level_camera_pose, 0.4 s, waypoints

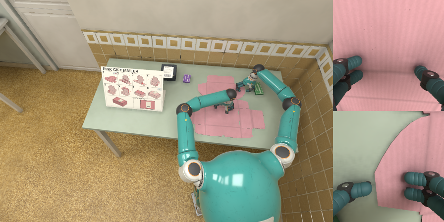R 539 1171 857, -13 99 1, -99 -13 10, 40, tips 0 -30 129, 12 28 131, -12 28 131. L 360 1153 699, 5 98 21, -99 3 11, 75, tips 0 46 146, 12 -45 146, -12 -45 147. Base. Camera 1174, -3 86 51, 100 3 0
R635793464487599501401487510040t500500500i500500500m500500500 L590788425505598521401503511075t500500500i500500500m500500500 B500500500

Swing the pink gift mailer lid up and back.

R632794465487599501401487510041t500500501i500501500m500501500 L590793425506598520401503511074t500497501i500496501
